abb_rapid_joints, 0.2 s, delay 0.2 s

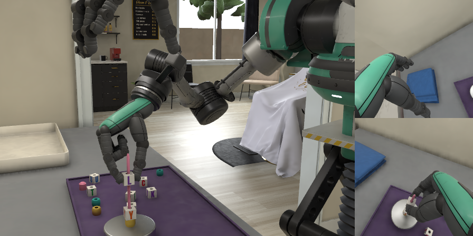R joints 28 40 -27 118 34 -76 59, 508 -141 121, 6 38 -92, 98 -19 -1, 6, tips 15 31 124, 16 59 125, 7 45 63, -10 43 56, -22 42 51. L joints 83 7 -49 85 36 -108 50, 554 -13 335, 0 0 -100, -100 0 0, 96, tips 15 12 123, 21 -106 124, 4 -106 125, -13 -107 122, -28 -104 102. Torso joints 305. Camera 742 387 337, -52 -83 -20, -84 53 0
T_ROB_R: MoveAbsJ [28.1,39.9,-27.1,118.2,34.0,-76.2,59.1], vmax, fine, tool0;
T_ROB_R: g_MoveTo 5.7;
T_ROB_R: Set_thumb [14.9,31.2,124.4];
T_ROB_R: Set_index [15.7,59.1,125.4];
T_ROB_R: Set_middle [6.5,44.7,62.8];
T_ROB_R: Set_ring [-10.2,43.1,55.8];
T_ROB_R: Set_little [-21.8,41.7,51.1];
T_ROB_L: MoveAbsJ [82.7,7.3,-48.9,84.7,36.4,-107.5,50.0], vmax, fine, tool0;
T_ROB_L: g_MoveTo 96.0;
T_ROB_L: Set_thumb [15.1,12.0,123.1];
T_ROB_L: Set_index [21.1,-105.7,124.2];
T_ROB_L: Set_middle [4.0,-106.2,125.3];
T_ROB_L: Set_ring [-12.5,-106.9,121.6];
T_ROB_L: Set_little [-28.1,-104.4,102.2];
Set_torso [304.9];

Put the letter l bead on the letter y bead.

T_ROB_R: MoveAbsJ [23.6,39.5,-28.6,115.6,30.3,-69.9,58.8], vmax, fine, tool0;
T_ROB_R: g_MoveTo 0.0;
T_ROB_R: Set_thumb [15.9,43.1,120.9];
T_ROB_R: Set_index [17.4,47.8,121.4];
T_ROB_R: Set_middle [6.5,44.7,62.7];
T_ROB_R: Set_ring [-10.5,42.6,56.0];
T_ROB_R: Set_little [-21.4,41.7,51.1];
